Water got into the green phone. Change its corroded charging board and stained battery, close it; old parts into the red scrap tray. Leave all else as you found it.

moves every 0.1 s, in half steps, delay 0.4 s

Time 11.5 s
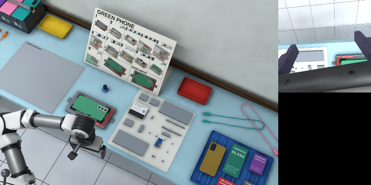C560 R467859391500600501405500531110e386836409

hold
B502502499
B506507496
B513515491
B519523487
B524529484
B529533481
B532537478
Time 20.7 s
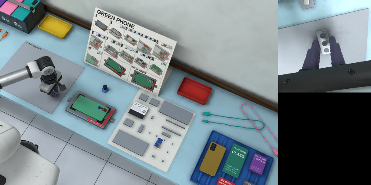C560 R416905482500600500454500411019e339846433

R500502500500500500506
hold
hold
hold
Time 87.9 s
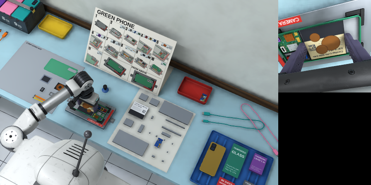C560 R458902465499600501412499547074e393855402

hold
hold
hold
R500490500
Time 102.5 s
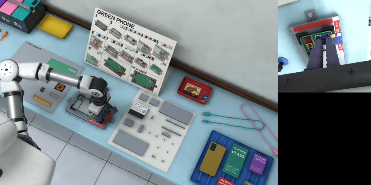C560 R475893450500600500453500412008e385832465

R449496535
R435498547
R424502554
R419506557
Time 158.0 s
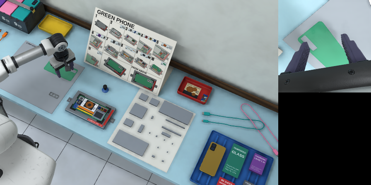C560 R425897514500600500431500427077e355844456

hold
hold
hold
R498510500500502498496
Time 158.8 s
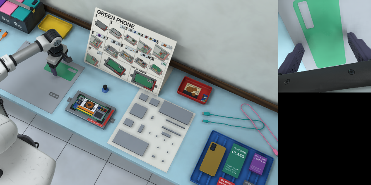C560 R420904520501600500454501411086e355846456

R502508500
hold
R500506500500500500496
hold
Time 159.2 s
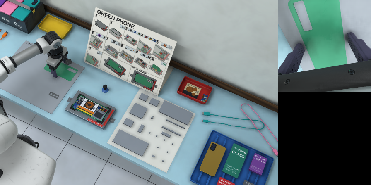C560 R420907520501600500454501411083e354848456

R500506500500500500496
hold
R500506500500500498496
R500506500500500500496
R502506500500500500496
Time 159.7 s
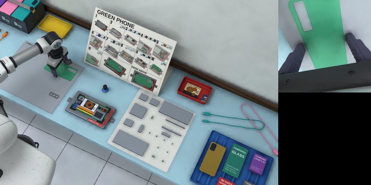C560 R420907520500600501454501411078e355848457

hold
R500506500500500498496
R500506500500500498505
hold
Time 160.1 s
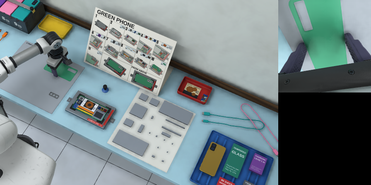C560 R420907520500600501454501411075e355848457

hold
R500496500
R500486500
R505470495
R510460487
R527460465
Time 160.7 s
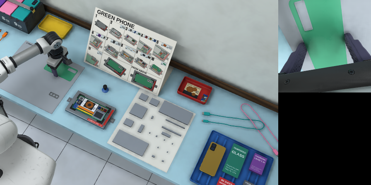C560 R420907520501600500454501411075e354848456

R545468442
R555478425
R560486420498500502500
R562492416
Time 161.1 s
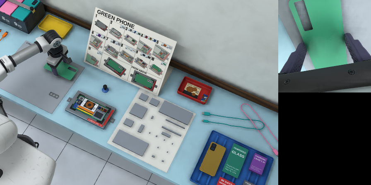C560 R422900518501600501454501411075e354844455

R562496416
R562498416
R564498416
R564500416500502500500
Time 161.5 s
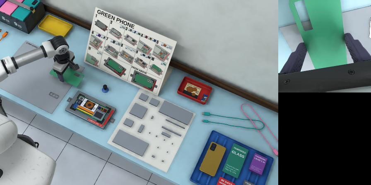C560 R434896502500600501454501411075e356840455

R562502418
R560504422
R555508427498500500500
R542512445
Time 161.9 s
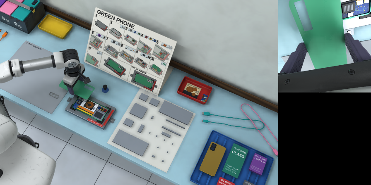C560 R447896484500600501454501411075e361836458

R525516465
R512514484
R505508495
R500504500
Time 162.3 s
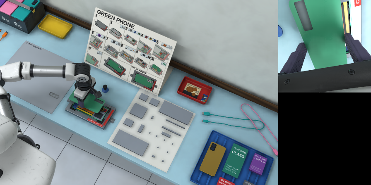C560 R460898466500600500453500412075e370834461

hold
R500500500
hold
R500500500500500500490
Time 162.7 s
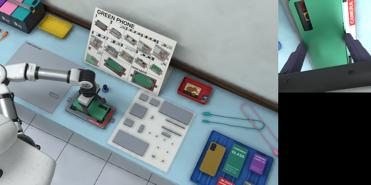C560 R462899464500600500453500412075e371835462

R497500495
R493502493500498500500
R495504495
R498506498
R500506500
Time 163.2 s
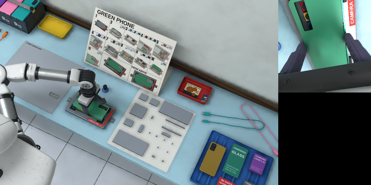C560 R462900464500600500453500412075e371835462

R500506500
R500506500
R500504500500500500514
R500502500500500500506
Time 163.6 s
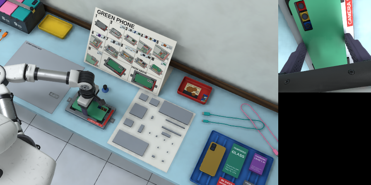C560 R461901463500600500454500411075e370835462

R500502500
hold
hold
hold
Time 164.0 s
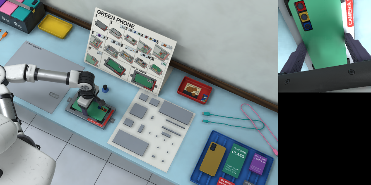C560 R461901463500600500454500411075e370836462

hold
R500494500
R500488500
R500490500
R500494500
